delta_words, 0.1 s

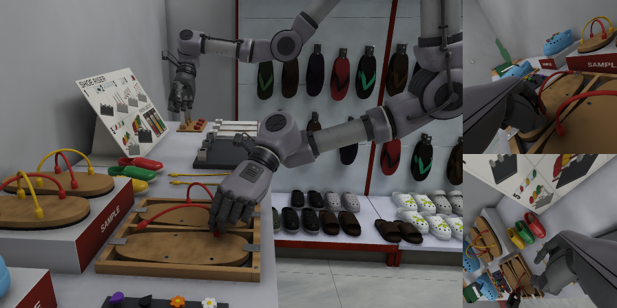R -163 189 975, 13 13 -98, -33 94 8, 11, tips 15 29 124, 22 65 126, 5 44 74, -11 40 66, -27 38 59. L -22 347 559, -33 94 -8, 45 23 86, 0, tips 15 -40 124, 22 -60 126, 5 -47 124, -11 -41 63, -27 -38 56. Base. Camera 390, 0 34 94, 100 0 0

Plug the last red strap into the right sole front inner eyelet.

R right 0 close 1t501499500i500500500m500500499r500500500l500500499 L right 0 tipaway 0t501494498i499507498m500502499r500500500l500500499
